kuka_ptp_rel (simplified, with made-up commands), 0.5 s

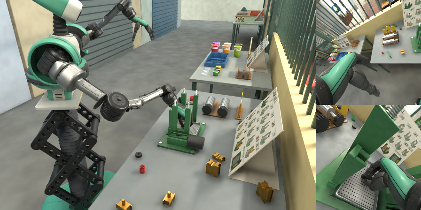R joints 55 24 -67 77 16 -79 80, 598 -137 48, 3 -4 -100, 88 -47 4, 7, tips 15 35 124, 21 57 125, 4 57 125, -12 52 122, -28 54 109. L joints 86 77 -48 122 80 -95 45, 423 300 425, -1 -1 -100, -100 -8 1, 96, tips 15 12 123, 21 -106 124, 4 -106 125, -13 -107 122, -28 -104 102. Torso joints 317. Base. Camera 305 -1187 706, 13 89 -44, 99 -14 -1

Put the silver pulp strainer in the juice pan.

R: PTP_REL {A1 0.04, A2 0.06, A3 0.05, A4 0.16, A5 0.04, A6 -0.14, A7 -0.04}
R: GRIP(14.4)
R: SET_thumb({thumb_x -1.0, thumb_y -14.5, thumb_z 3.2})
R: SET_index({index_x 0.9, index_y 11.6, index_z 2.2})
R: SET_middle({middle_x -0.2, middle_y 10.5, middle_z 2.2})
R: SET_ring({ring_x 0.0, ring_y 2.3, ring_z 0.0})
R: SET_little({little_x 0.0, little_y 3.2, little_z 0.0})
